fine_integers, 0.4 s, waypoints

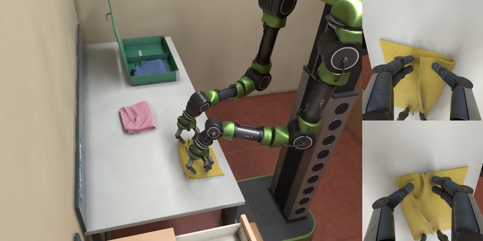R 487 -102 829, -10 0 -99, -99 6 10, 36, tips 0 -27 145, 12 26 147, -12 26 147. L 486 96 832, -11 0 -99, 99 6 -11, 36, tips 0 27 146, 12 -26 147, -12 -26 147. Base. Camera 814 1033 1953, -19 -74 -65, -97 24 1
48681,-10222,82877,21026,-22283,-1102,3564,0,-2672,14546,1151,2605,14679,-1152,2600,14685,48566,9623,83208,-20948,-22307,1080,3596,0,2715,14559,1151,-2588,14700,-1152,-2596,14691,0,0,0

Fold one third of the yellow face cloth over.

47163,-10262,82761,21014,-22273,-1125,3635,0,-2771,14546,1151,2617,14673,-1151,2612,14679,46789,9787,83152,-20943,-22304,1083,3635,0,2752,14552,1151,-2600,14694,-1152,-2608,14685,4,-18,-1
